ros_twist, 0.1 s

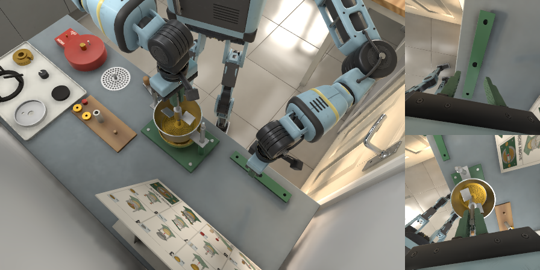R 459 36 239, -1 0 -100, 90 -44 -1, 12. L 494 309 52, -1 1 -100, 92 -39 -1, 53. Base. Camera 832 217 884, -42 -11 -90, -32 95 3

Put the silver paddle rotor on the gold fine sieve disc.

right_twist: {linear: {x: 0.001, y: -0.001, z: -0.025}, angular: {x: 0.00, y: 0.00, z: 0.00}}
right_gripper: {position: 0.000}
left_twist: {linear: {x: 0.000, y: 0.000, z: 0.000}, angular: {x: 0.00, y: 0.00, z: 0.00}}
left_gripper: {position: 0.053}
cmd_vel: {linear: {x: 0.000, y: 0.000}, angular: {z: 0.00}}
